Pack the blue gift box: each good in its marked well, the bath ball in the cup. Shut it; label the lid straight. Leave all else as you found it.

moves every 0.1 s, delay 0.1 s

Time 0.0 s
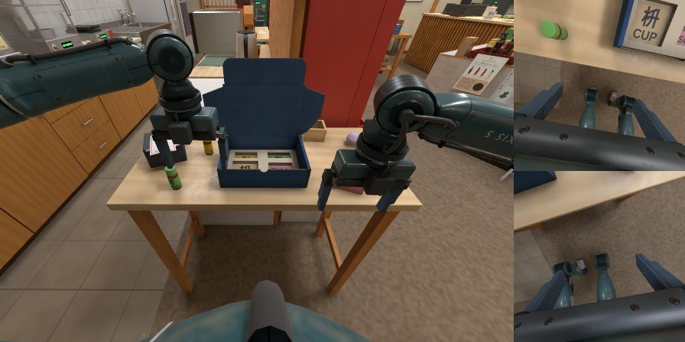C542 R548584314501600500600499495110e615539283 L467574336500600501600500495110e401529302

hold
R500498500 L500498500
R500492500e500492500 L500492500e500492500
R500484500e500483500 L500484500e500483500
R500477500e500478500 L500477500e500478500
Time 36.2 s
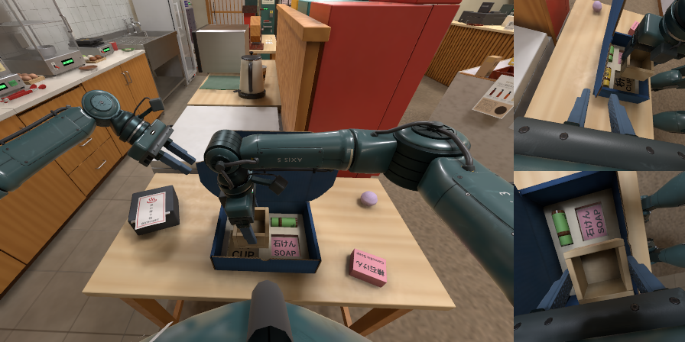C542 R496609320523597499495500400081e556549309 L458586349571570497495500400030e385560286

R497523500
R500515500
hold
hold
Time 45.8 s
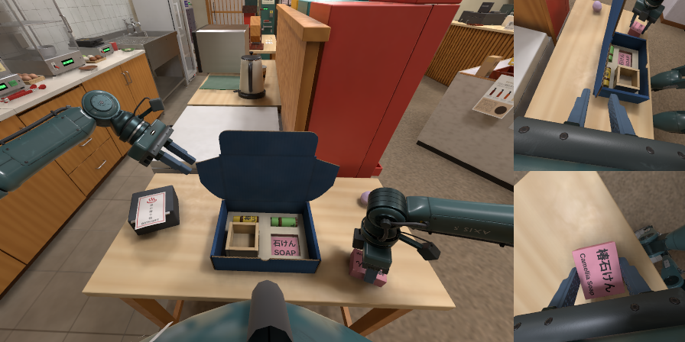C542 R571631304519598491460500408060e622553272 L458586349571570497495500400030e384560286

R495469501500497500500
R482458503500492500500
R468454506500488500500
R456457510500488500500
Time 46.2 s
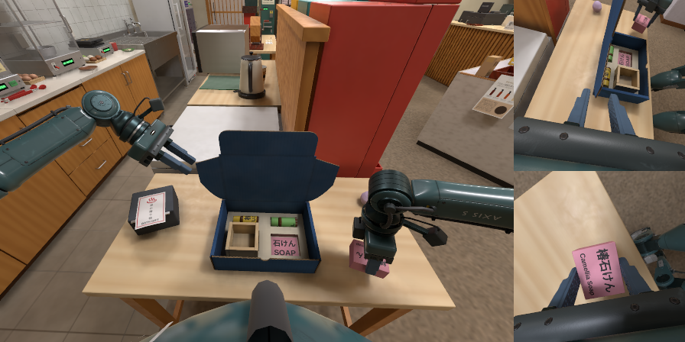C542 R564615306519598494470500405060e620548277 L458586349571571497495500400030e384560286

R448465514500488500500e463485543
R443478518500489500500
R441490521500490500500
R442502521499492500500
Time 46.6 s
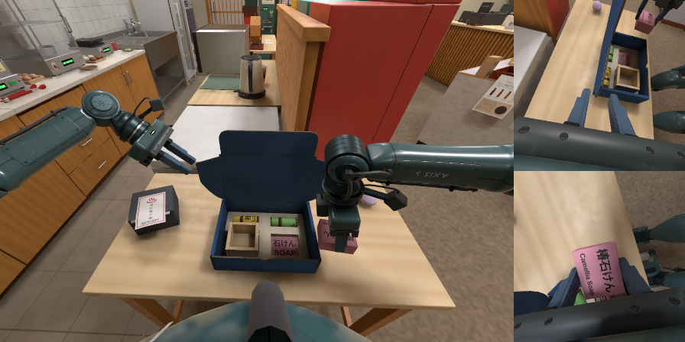C542 R540604313521598497486500401060e601544295 L458586349571571497495500400030e384560286

R447511519500493500500
R463524514500494501500
R479535508501496501500
R492535503
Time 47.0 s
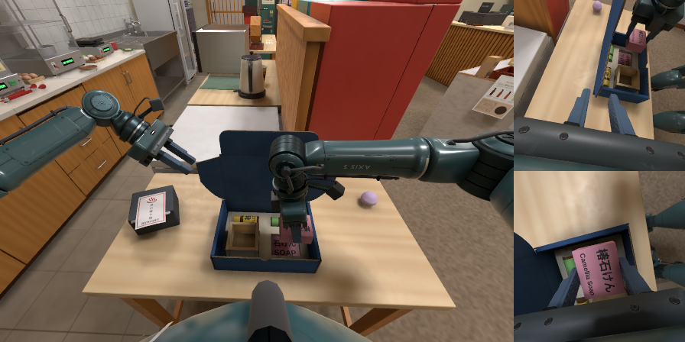C542 R523613320521598499495500400060e584549304 L458586349571571497495500400030e384560286

R498529501500499500500
R501516500
hold
R501500500
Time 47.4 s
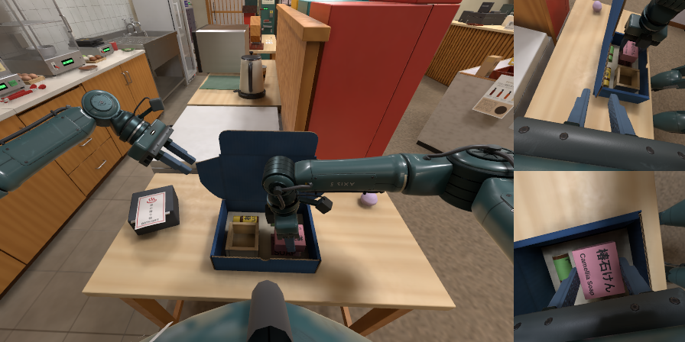C542 R523621320521598499496500400060e583553304 L458586349571570497495500400030e384560286

hold
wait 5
R499500500
R498502500
R496504500501500500500
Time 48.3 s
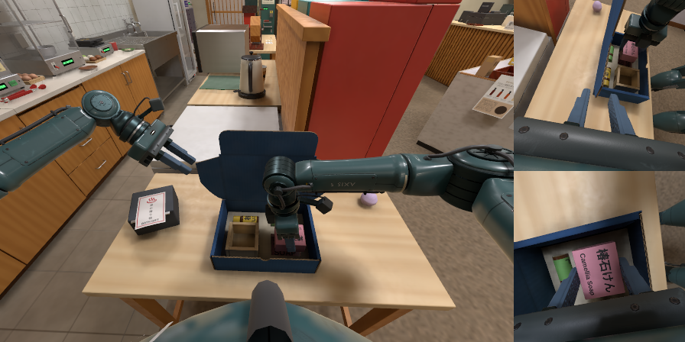C542 R523622320521598499496500400060e583553304 L458586349571570497495500400030e384560286

R496504499
R497504499
R498505500
R499506500
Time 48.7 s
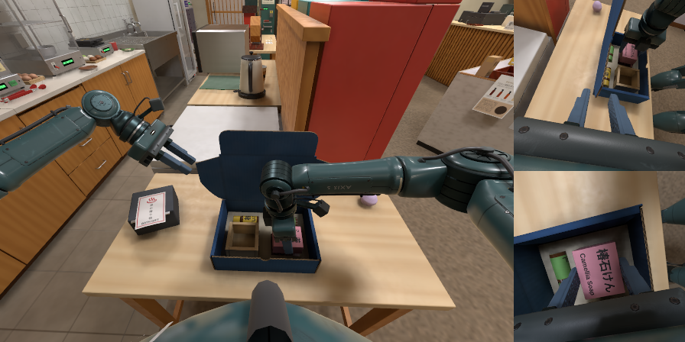C542 R521624320521598500496501400060e581555304 L458586349571570497495500400030e384560286

R500505500
R500505500
R500505500
R500505500
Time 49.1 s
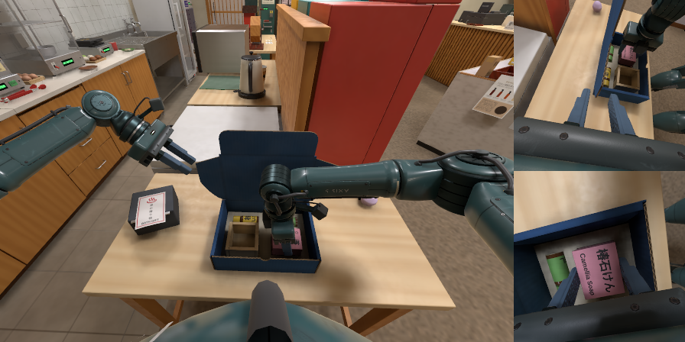C542 R521626320521598500496500400060e581556304 L458586349571570497495500400030e384560286

R500505500
R500506500
R500506500
R500504500
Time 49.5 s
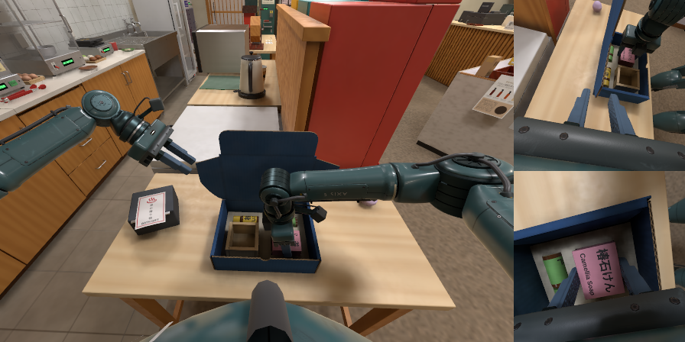C542 R521629320521598500496501400060e581557304 L458586349571570497495500400030e384560286

hold
R500500500
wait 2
R500500501
hold
R500500501
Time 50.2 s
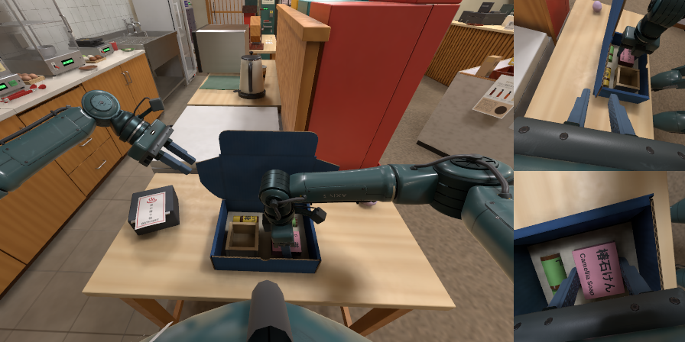C542 R521629320521598500496501400060e581557304 L458586349571570497495500400030e384560286

R500500501
hold
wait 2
R500500500500500500513
hold
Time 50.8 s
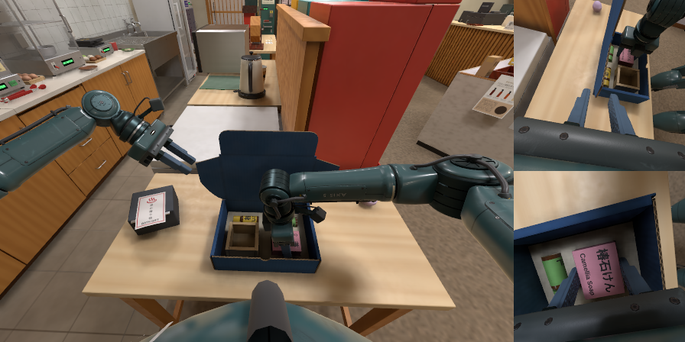C542 R521629320521598500496500400060e581557304 L458586349571570497495500400030e384560286

hold
hold
hold
hold
R500487500
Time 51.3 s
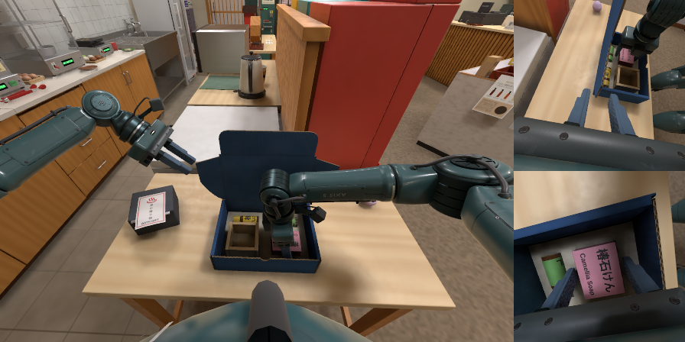C542 R521629320521598500496500400073e581557304 L458586349571570497495500400030e384560286

R501474500500500500507
R508468500500500503500
R518468500500500506500
R532470500500500507500
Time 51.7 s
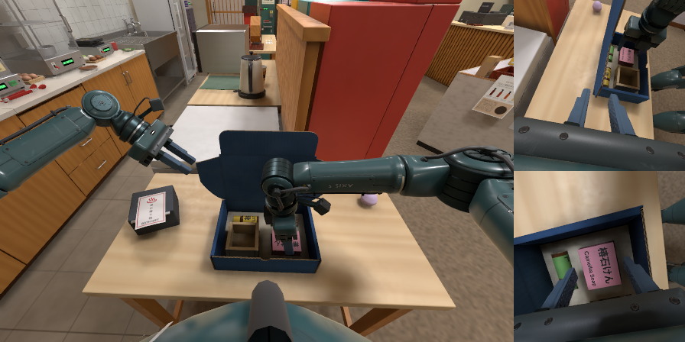C542 R524619320518598500496500400073e588551302 L458586349571570497495500400030e385560286

R542473501500500507500
R549476502500500507500
R554479505500500506500
R556485510500500505500e542490462
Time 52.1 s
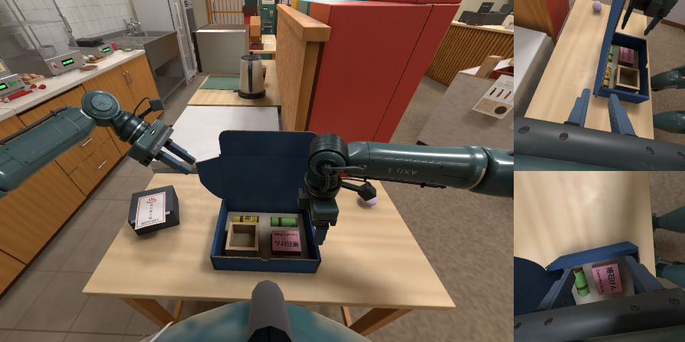C542 R542607320507600500496500400080e610546288 L458586349571570497495500400030e384560286

R556490516500500504500e532492466
R555496523499500503500e524495472
R552502528499500502500
R549507534500500501500
